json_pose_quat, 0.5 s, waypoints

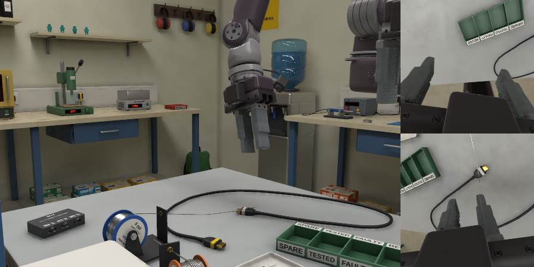R 438 -103 978, 5 38 -93, 29 -89 -35, 28. L 371 182 1082, 0 0 -100, 0 -100 0, 94. Camera 809 515 1110, -38 -91 -15, -92 38 0
{"right": {"position": [0.438, -0.103, 0.978], "rotation": [0.186, -0.971, -0.141, -0.054], "gripper": 0.028}, "left": {"position": [0.371, 0.182, 1.082], "rotation": [0.000, 1.000, 0.000, -0.001], "gripper": 0.094}}

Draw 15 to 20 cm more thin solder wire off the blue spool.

{"done": true}
